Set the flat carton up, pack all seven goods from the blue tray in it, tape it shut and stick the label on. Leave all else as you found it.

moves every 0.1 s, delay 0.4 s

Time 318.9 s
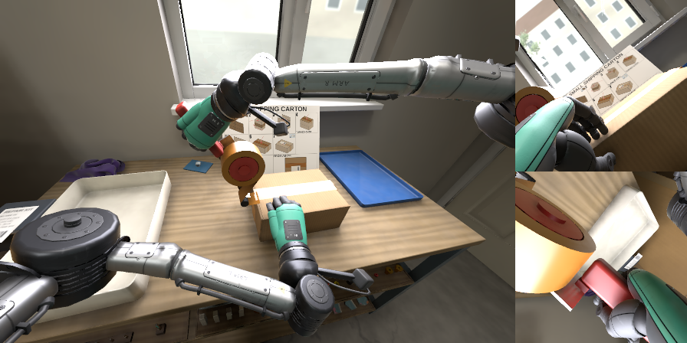C536 R463545347452529583448567446000t523566606i522570626m505530581r492527573l483526578e574505296 L523591321497573568503568427027t515474624i521433625m504432625r488432622l472430609e441559279 E488526

R481522495502500486500 Lm501507499
R483523496502500485500i499488497
R485524497503500485500e461499496
R487526497503500484500 Lm500507500
R489526497503500484500
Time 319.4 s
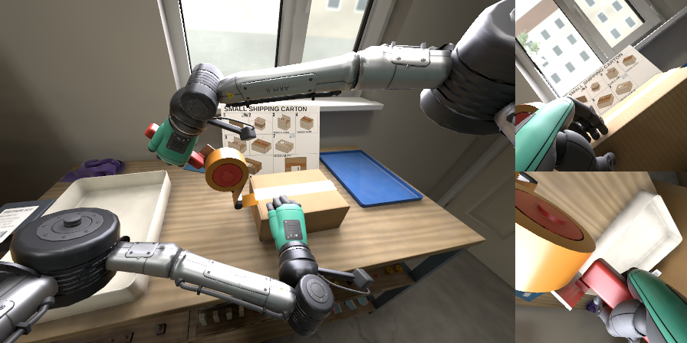C536 R451555344459534584465580451000t523566606i522570627m505531580r492527573l483526578e554502297 L523591322497573568503568427027t515474624i521433625m504432625r488432622l472430609e441559279 E488526

R490526497502500486500e468511497
R494516498501500491500e481511500 Lm500507499
hold
hold
R501500501500500498500
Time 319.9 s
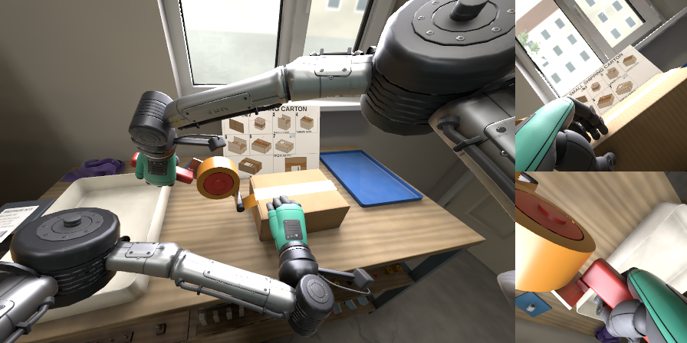C536 R445568343467539586485588455000t523567606i522570626m505531580r492527573l483526578e539504296 L523591321497573568503568427026t515474624i521433625m504432626r488432622l472430609e441559279 E488526

R501500501
R502500501500501497500
R506500502501501492500e498504500 L500507502m500507498
R511501502502502487500e496508501 L500508502
R513502502503502485500e494509501
